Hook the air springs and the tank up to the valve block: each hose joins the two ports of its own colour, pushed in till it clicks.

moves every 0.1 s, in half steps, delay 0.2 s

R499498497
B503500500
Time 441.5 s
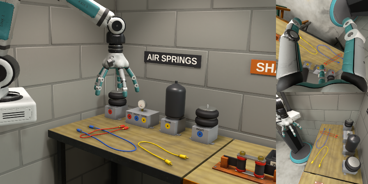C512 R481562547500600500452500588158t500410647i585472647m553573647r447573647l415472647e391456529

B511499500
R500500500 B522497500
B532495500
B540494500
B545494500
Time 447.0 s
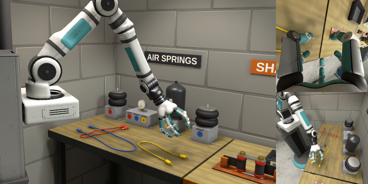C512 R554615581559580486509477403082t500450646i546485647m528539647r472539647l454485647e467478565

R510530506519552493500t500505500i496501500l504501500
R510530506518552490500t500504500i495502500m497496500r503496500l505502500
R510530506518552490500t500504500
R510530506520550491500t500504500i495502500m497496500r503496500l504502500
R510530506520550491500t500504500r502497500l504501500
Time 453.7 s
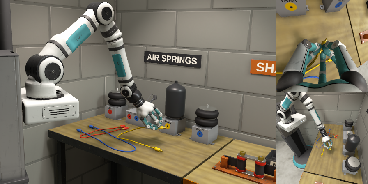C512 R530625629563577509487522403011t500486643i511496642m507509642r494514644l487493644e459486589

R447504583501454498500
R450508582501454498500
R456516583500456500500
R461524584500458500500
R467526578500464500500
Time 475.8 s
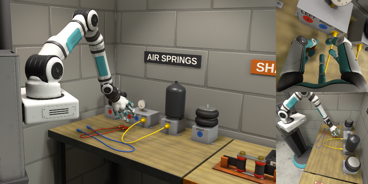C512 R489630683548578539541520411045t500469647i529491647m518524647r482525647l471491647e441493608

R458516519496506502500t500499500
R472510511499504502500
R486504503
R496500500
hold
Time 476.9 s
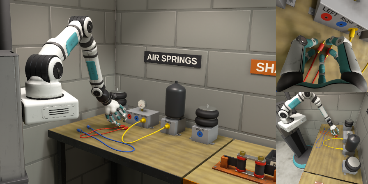C512 R479639688548581533533518407045t500470647i528491647m518525647r482524647l471491647e434501615

R493514496t500505500i494502500m497496500r503496500l505502500
R496508495t500505500i495502500m497496500r503496500l505502500
R497508493t500505500i495502500m497496500r502496500l504502500
R497508493t500505500i495501500m497496500r502496501l504502501
R496508495t500505500i495501500m497496500r498500501l499501501
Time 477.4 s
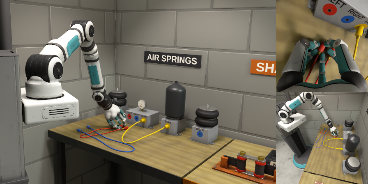C512 R479645687548581533533518407029t500478647i520493647m514519647r488518646l480493646e435505617

R496508495t500505500i495501500m496496500l497501501
Rt500501499i497501498m499499499r498498500l500502500
Rt500503498i492502496m497496497r501494498l505504498
Rt500503498i490503495m496495496r503492497l507504497
R499504495t500503498i490503495
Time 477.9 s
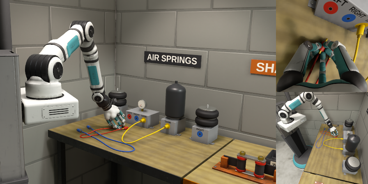C512 R479645687548581534533519408017t500485647i517495648m510514647r492516646l484493646e434506618

R499498495m498497498r502493497
R499486495
R500470496
R500454496t500501499i495502497r502493496l506505496
R499448497
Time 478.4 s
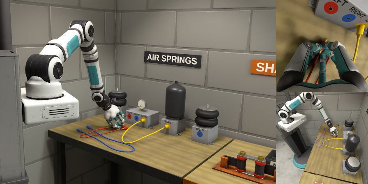C512 R478645687548581533533518408011t500487644i512496645m507510644r493514646l486493646e434505617

R498466496
R499488497t500501500r501493497
hold
hold
R497496498
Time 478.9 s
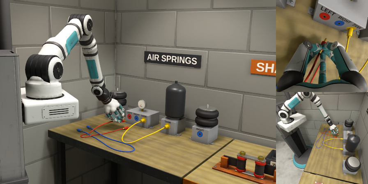C512 R478636686548581533533518407010t500488644i511496644m507510643r494514645l487493645e433498614

R476488504501498498500
R451480512502494497500
R429472517502492497500
R415468524504490498500
R409468527505488496500
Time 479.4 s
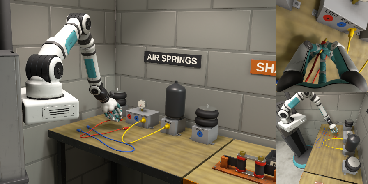C512 R473634688548580535535519408010t500488644i511497644m507510643r494514645l487493645e430497614

R407470526505488496500
R410476532505486496500
R418486542505484496500
R452506560506482494500
R489524573506482494500
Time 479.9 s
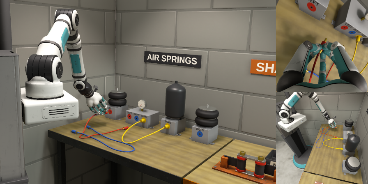C512 R449627697547577543546521414010t500488644i511497644m507510643r494514645l487493645e416493613

R516534573506484494500i495501498m499498499
R530532563503488495500t500502499i494502497m498497498r502492496l507505496
R528526547503490495500t500503498i493502496m497496497r503491495l508505495
R520516533504492498500m497495497r503490495l508506495
R515506521503496499500
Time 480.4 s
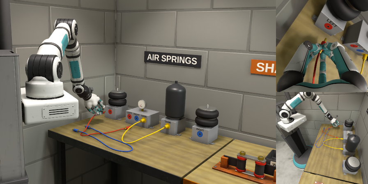C512 R445633715544573552559521422010t500488644i511496644m507510643r494514645l487493645e415505620

R512500514t500501500i496501498m499498499r501493497l505505497
R506498509
R503498502
hold
R501496498
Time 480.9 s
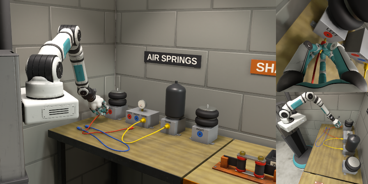C512 R449635722543572555562521424009t500488644i510496644m506509643r494514645l487493645e418511623

hold
hold
hold
R502498501504502498500
R503498507508504495500
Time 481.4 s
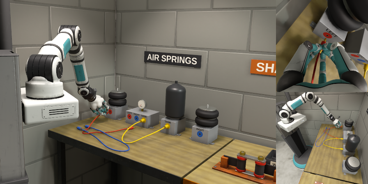C512 R450635722543571555562521425009t500488644i510496644m506509643r494514645l487493645e418511623

R503498507
R505496503
R506496501
R505498503
R504498505
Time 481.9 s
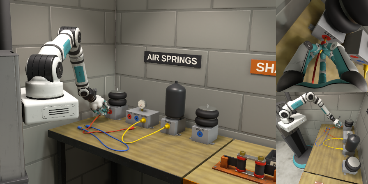C512 R451635724545569557561522424009t500488644i510496644m506509643r494514645l487493645e418513624

R504498505
R505496503
R505496503l506505496
R505496503t500502499i494502497m498497498r502491496l507505496
Rt500503498i493502496m498496498r503490495l509505495
